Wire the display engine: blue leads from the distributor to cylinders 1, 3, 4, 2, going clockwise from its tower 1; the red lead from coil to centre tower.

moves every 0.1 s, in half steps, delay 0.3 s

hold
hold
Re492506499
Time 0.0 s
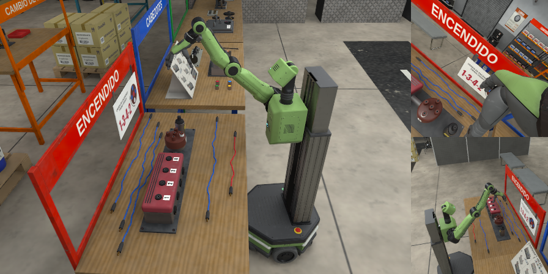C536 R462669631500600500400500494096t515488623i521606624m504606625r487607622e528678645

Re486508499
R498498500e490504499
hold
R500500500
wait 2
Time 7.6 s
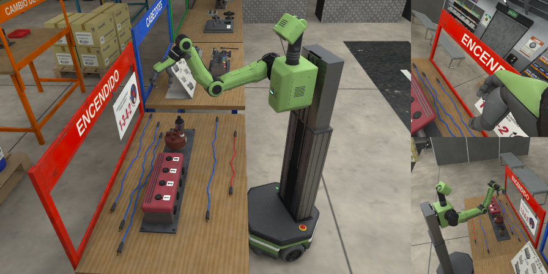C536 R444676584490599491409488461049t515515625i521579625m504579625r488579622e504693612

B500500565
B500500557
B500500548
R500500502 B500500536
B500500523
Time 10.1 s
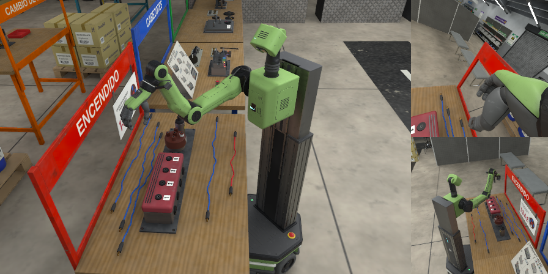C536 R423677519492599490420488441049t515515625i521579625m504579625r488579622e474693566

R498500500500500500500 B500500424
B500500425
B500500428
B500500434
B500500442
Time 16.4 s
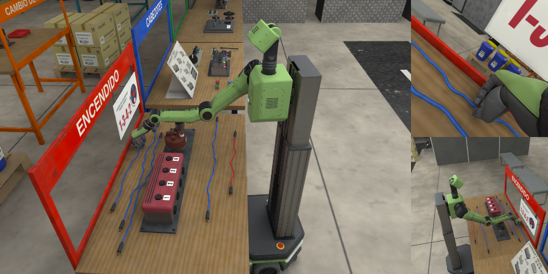C536 R395785617496600500400496494002t515538623i521555625m504556624r488557622e494735627

Rt501508498
R502508502
hold
R502508502500500498500m500498500r500499499
hold
hold
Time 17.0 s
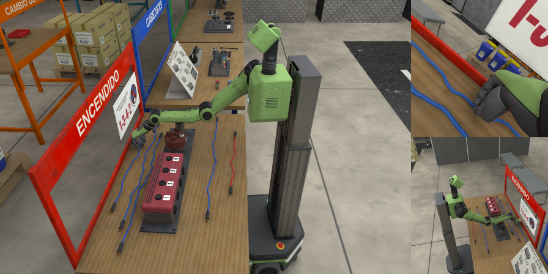C536 R395785617496600500400496494001t515539623i521555625m504555624r487552622e494735627

R498496482498498500500t501506498r500499500
R494486458496496498500i500496499m500499500
R489482429492494499500t501505499
R487486407490494499500t501504499
R488494397488492499500i500497499
R490496398490492497500t500502500r500499500
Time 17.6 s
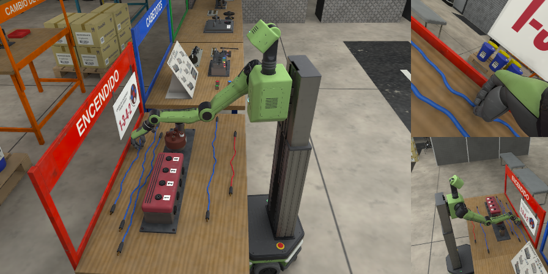C536 R394784612497600497400497492001t515539623i521555625m504555625r487551622e492732623

R493500412492494497500t500501500i500498500
R497500430494494497500m501500500
R502502458t500501500r500499500
Rt500498500i500503500m500502500r500504500
Rr500506500
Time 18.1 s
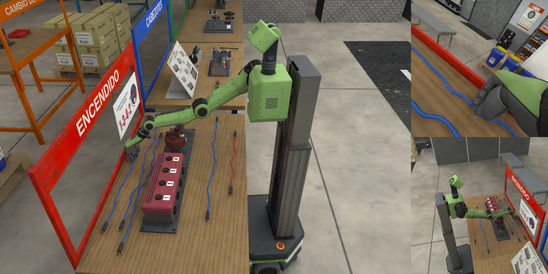C536 R392783586499599488401498486001t515538624i521554625m504554625r487550622e484717613

hold
Rr500504500
hold
R500498500t500495500i500505500m500506500r500507500
R500490500t500486500i500514500m500514500r501510500
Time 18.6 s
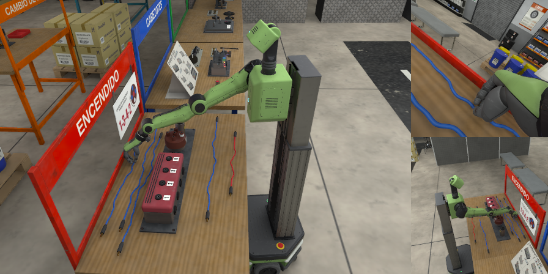C536 R392783583500599487401498485004t515537624i521556625m504556625r487556622e483714612

R502482500t500479500i500521500m500519500r500520500
R518482496502494498500i500517500m500517500
R534484495504488498500t500489500i500510500r500512500
R523476512506488501500r500505500
R505466532509492505500
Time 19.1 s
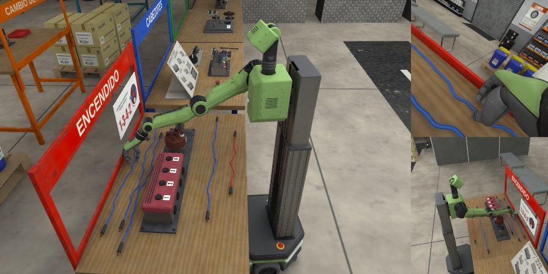C536 R392780583501599487401499484035t515522624i521573625m504572625r488571622e486720612

R497474526506496503500
hold
hold
R500500500
B499500499
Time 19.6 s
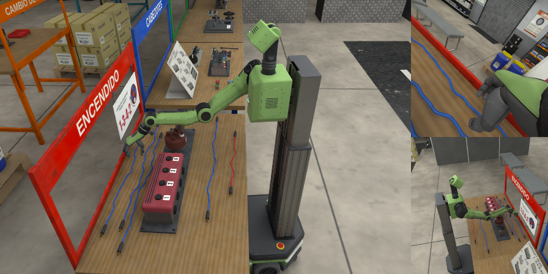C536 R396774587500600493403498477049t515514624i521579625m504579625r488579622e491728613

B495500490
B487500473
R502498504 B479501455
B472501443
R504496504 B469502438
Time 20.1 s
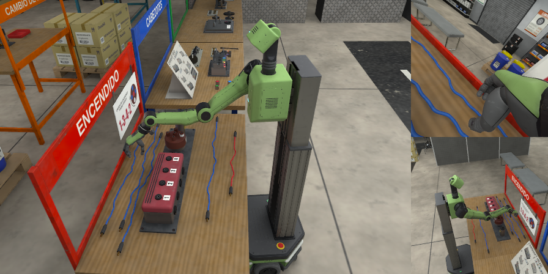C536 R397775590500600493402499479049t515514624i521579625m504579625r488579622e494727616

B470502439
B475501447
B481501463
B490500480
R496502498
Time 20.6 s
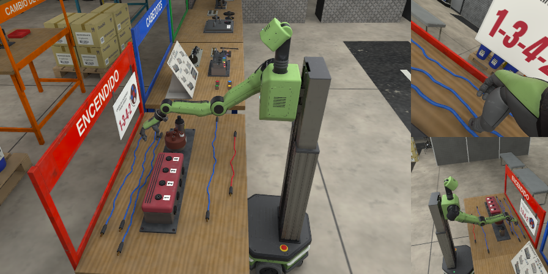C536 R417774629498600493400498501049t515514624i521579625m504579625r488579622e517728632

R494502497
hold
hold
hold
hold
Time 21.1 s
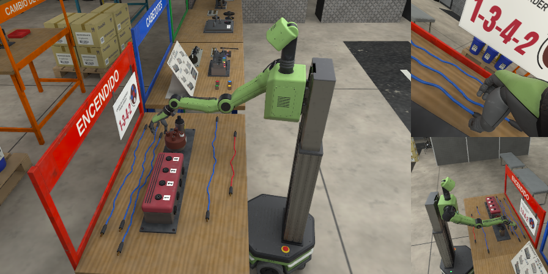C536 R422775636498600493400498505049t515514624i521579625m504579625r488579622e520727634

hold
R500476518506496499500
R501460534512492501500
R501488528510494501500
R501528512
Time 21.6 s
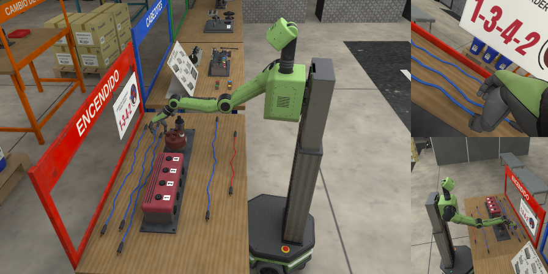C536 R422773638498600495400498504049t515514624i521579625m504579625r488579622e520727635

R500530502502498498500
R500512500
hold
hold
R498514500t500506500i500495500m500496500r500495500
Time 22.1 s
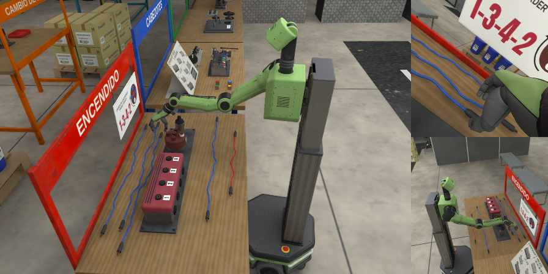C536 R422774642499600500400499501049t515514624i521579625m504579625r488579622e520727637

R496526502502498502500
R498530502i500495500m500496500r500495500
R500530500t500504500i500495500m500496500r500495500
R500530500i500495500m500496500r500495500
R500526500500500500500t500503500i500495500m500496500r500495500
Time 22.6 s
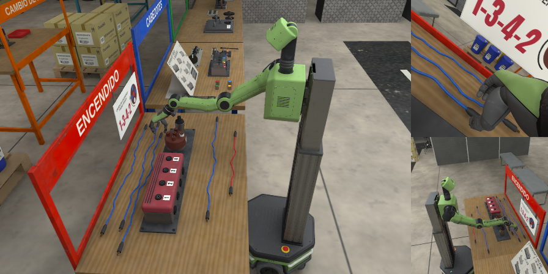C536 R422778642498600501400498500041t515519624i521574625m504575625r488575622e520726637

R500522500t500503500i500495500m500496500r500495500
R500518500t500503500i500495500m500496500r500495500
Rt500503500i500495500m500496500r500495500
R500502502500500500500t500503500i500495500m500496500r500494500
Rt500504500i500495500m500496500r500494500
